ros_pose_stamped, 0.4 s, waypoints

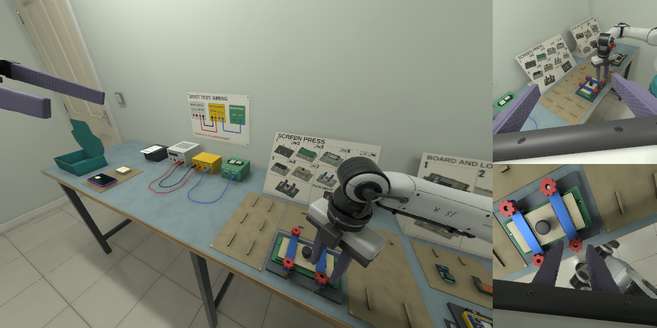R 361 -230 94, 1 0 -100, -91 -41 -1, 40. L 462 217 471, 11 -92 -38, -99 -14 3, 128. Base. Camera 160 -12 505, 87 -12 -48, -13 -99 0
right_pose: {position: {x: 0.3615, y: -0.2304, z: 0.0944}, orientation: {x: -0.840, y: 0.543, z: -0.003, w: 0.002}}
right_gripper: {position: 0.0401}
left_pose: {position: {x: 0.4622, y: 0.2174, z: 0.4712}, orientation: {x: 0.634, y: -0.539, z: 0.409, w: 0.375}}
left_gripper: {position: 0.1280}
base: {forward: 0.0000, left: 0.0000, turn_left: 0.000}

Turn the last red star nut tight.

right_pose: {position: {x: 0.3586, y: -0.2306, z: 0.0882}, orientation: {x: -0.843, y: 0.538, z: 0.000, w: 0.000}}
left_pose: {position: {x: 0.4627, y: 0.2174, z: 0.4710}, orientation: {x: 0.634, y: -0.539, z: 0.409, w: 0.374}}
